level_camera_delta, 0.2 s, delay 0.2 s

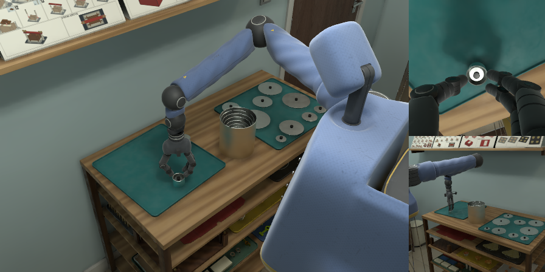R -115 1164 1220, -1 100 -1, 98 1 19, 36, tips 0 -30 176, 15 28 178, -15 29 178. Base. Camera 2081, 0 63 78, 100 1 0

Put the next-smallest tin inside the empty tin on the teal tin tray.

R501516501500500500501t500500500i500499500m500500500
